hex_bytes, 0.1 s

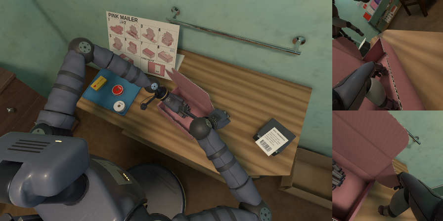R 104 807 304, 2 100 2, 71 -2 71, 62, tips 15 9 125, 21 87 125, 3 84 125, -13 85 122, -27 87 109. L -56 928 426, 16 98 15, -77 2 64, 82, tips 13 4 124, 20 -93 125, 4 -94 125, -13 -95 122, -28 -95 107. Base. Camera 945, -11 90 42, 99 12 0

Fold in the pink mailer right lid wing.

8657AD8167558028095EB8008008008008008008008008008008008008008008008008008008008008002E9800800800800800800800800800800800800800800800800800800
